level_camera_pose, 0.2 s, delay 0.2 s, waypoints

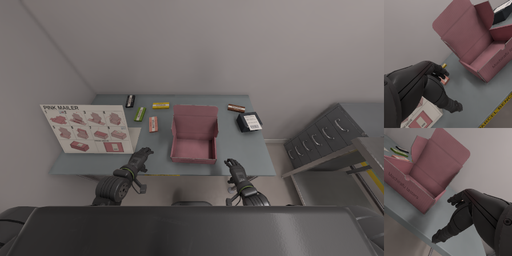R 172 624 171, -13 93 36, -7 -37 93, 81, tips 12 -8 104, 18 85 106, 3 87 105, -10 87 102, -24 86 87. L -200 573 204, 6 96 27, -20 28 -94, 70, tips 12 2 104, 17 -80 106, 3 -81 106, -11 -81 102, -23 -79 90. Base. Head 0 56. Camera 736, 0 83 56, 100 0 0
R543656293487593536493463593081t500500500i500500500m500500500r500500500l500500500 L450643301506596527480528406070t500500500i500500500m500500500r500500500l500500500 B500500500 E500500

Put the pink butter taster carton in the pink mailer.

R543656292t500500501i500501500r500500499 L451643300506596527480528406070m500499500l500498499 B507519505 E502499
